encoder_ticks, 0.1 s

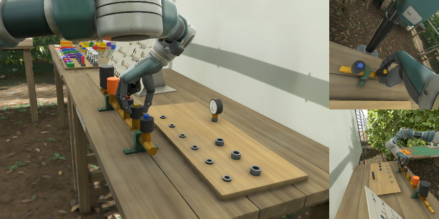R joints 103 43 -111 93 -47 93 68, 442 -144 107, -1 -1 -100, -92 39 0, 27, tips 14 24 124, 24 64 126, 6 67 125, -10 43 56, -22 42 51. Torso joints 662. Base. Camera 143 -802 369, 48 81 -34, 87 -49 4
3223,2538,791,3109,1518,3105,2819,27,14,24,124,24,64,126,6,67,125,-10,43,56,-22,42,51,662,0,0,2048

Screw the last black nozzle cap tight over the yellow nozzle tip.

3237,2640,783,3180,1535,2926,3065,12,16,37,121,23,57,124,6,61,123,-10,42,56,-22,42,51,662,0,0,2048
